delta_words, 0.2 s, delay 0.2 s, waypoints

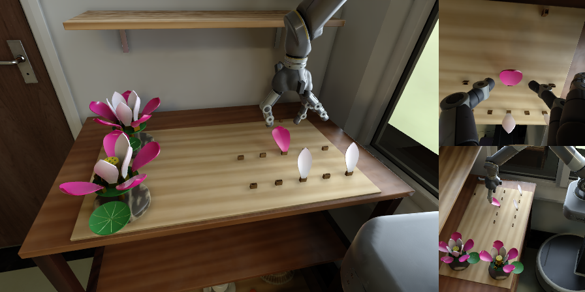R 216 372 685, 2 100 5, 98 -3 20, 71, tips 0 -48 176, 30 122 159, 0 46 178, -30 124 157. Camera 488, 1 57 82, 100 -2 0

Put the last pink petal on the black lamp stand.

R left 1 down 7 tipaway 0 open 1t500499500i500503497m500500500r500501499
